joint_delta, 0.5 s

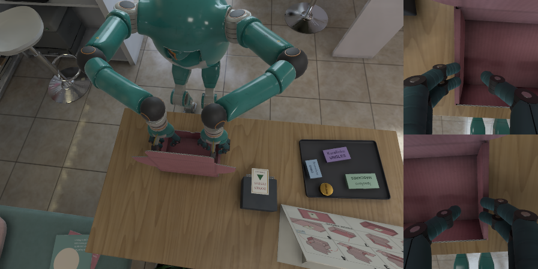R joints 136 35 -84 70 -77 90 -28, 584 23 93, 10 -1 -99, 4 -100 2, 26, tips 0 -23 145, 12 22 147, -12 19 146. L joints 135 69 -90 91 -75 88 -37, 577 207 94, 8 2 -100, 5 -100 -1, 28, tips 0 23 145, 12 -23 147, -12 -22 146. Torso joints 327. Base. Camera 832 247 891, -35 -11 -93, -17 98 -5

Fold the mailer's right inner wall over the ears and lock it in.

R490501496504494492500506t500500500i500501500m500511502 L491501498503498487500502t500500500i500500500m500496503 B500500500
